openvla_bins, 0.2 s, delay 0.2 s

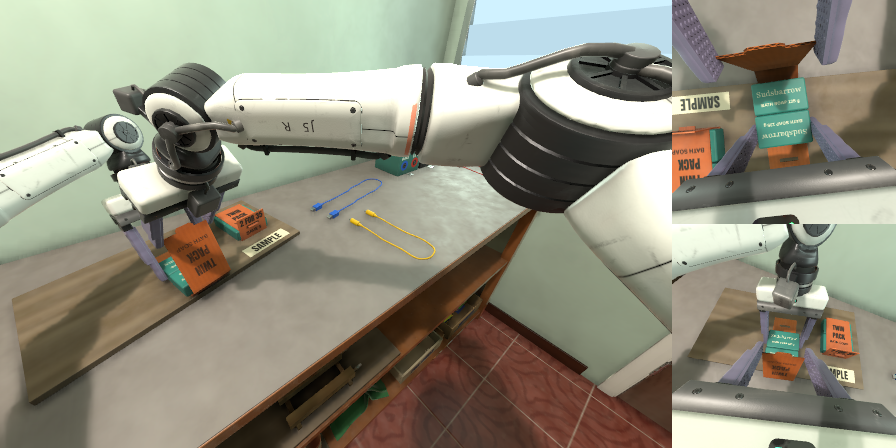R -264 5 419, -51 44 74, 58 -46 67, 76. L -323 78 520, 21 88 42, -58 46 -67, 92. Base. Camera 389, 0 -83 -56

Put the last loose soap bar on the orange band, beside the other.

146 133 116 128 128 128 180 128 128 128 128 128 128 175 128 128 128
